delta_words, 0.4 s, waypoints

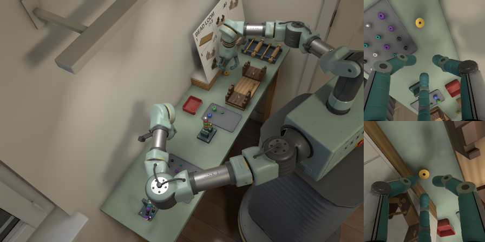R 94 1236 1141, -4 100 3, -2 3 -100, 32, tips 0 -24 147, 21 12 146, -21 12 146. L -205 1166 686, -15 98 14, -84 -20 50, 33, tips 0 24 147, 21 -12 147, -21 -13 146. Base. Camera 1309, -9 83 55, 99 11 0

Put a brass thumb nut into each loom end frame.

R right 0i500500500m500500501 L left 64 down 72 near 24 tipnear 6 tipright 6t500500500i500500500m500500500 B500500500
